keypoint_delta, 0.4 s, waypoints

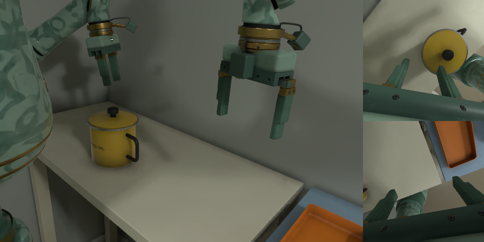R 124 171 455, 0 100 0, 61 0 -80, 110. L -189 200 796, 19 98 -4, -18 -1 -98, 56. Base. Camera 417, 2 37 93, 100 -6 0

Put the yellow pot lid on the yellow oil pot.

done
